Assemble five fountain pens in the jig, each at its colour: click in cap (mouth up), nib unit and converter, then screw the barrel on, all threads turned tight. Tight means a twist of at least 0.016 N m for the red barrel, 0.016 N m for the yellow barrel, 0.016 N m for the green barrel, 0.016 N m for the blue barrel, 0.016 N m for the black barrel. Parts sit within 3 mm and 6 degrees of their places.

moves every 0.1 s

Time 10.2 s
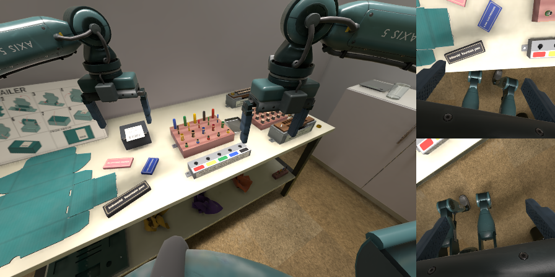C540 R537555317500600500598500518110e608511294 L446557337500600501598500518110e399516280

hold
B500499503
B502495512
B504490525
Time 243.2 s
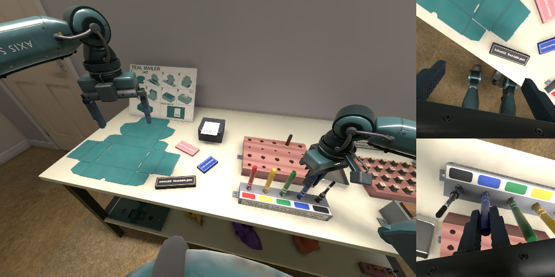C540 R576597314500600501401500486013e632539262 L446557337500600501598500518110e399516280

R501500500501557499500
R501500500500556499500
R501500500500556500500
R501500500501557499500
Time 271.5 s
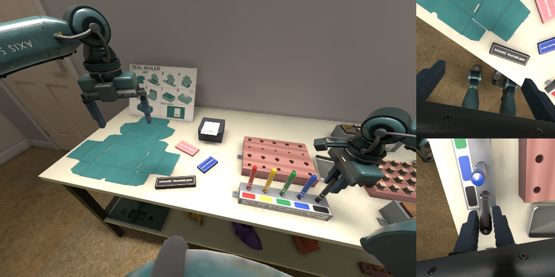C540 R590597311500600500502500600020e634528251 L446557337500600501598500518110e399516280

R500500500499443500500
R500500500500444500500e500503499
R500500500500444500500
R500500500499443499500
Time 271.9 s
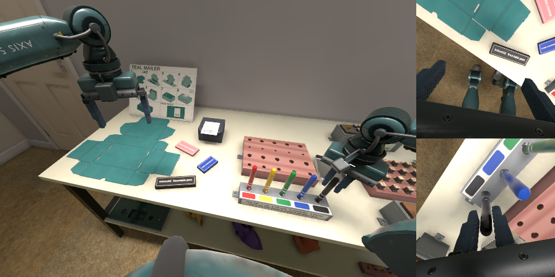C540 R590597311500600501427500568020e634529250 L446557337500600501598500518110e399516280

R500500500499443499500
R500500500499443500500
R500500500500444500500
R500500501500444499500
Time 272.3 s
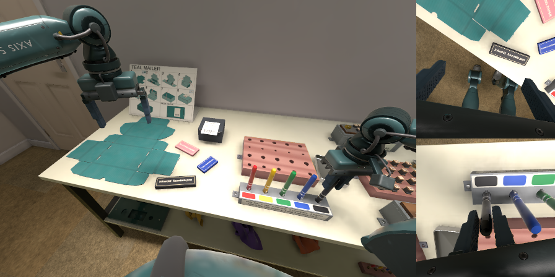C540 R590597311501600501400501492020e634529250 L446557337500600501598500518110e399516280

R500500501499443499500
R500500500499443500500
R500500499499444500500
R500500500499444500500
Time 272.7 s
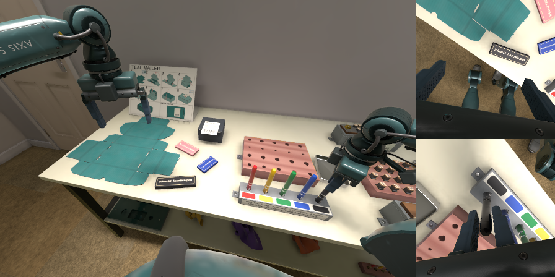C540 R590597311501600501439502421020e634528250 L446557337500600501598500518110e399516280

R500500500499443499500
R500500500500443499500
R500500500500443500500e500503499
R500500500499443500500
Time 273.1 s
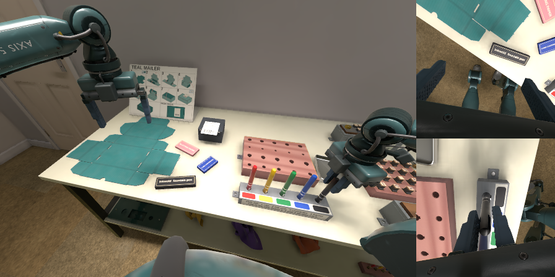C540 R590597311500600502518502402020e634528250 L446557337500600501598500518110e399516280

R500500501499443500500
R500500500499444499500
R500500500499444499500
R500500500499443499500
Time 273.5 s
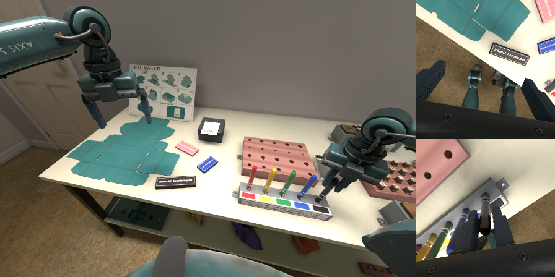C540 R590597311500600501585501447020e634529250 L446557337500600501598500518110e399517280

R500500500499443500500
R500500500499444500500
R500500500500444500500
R500500500500456500500
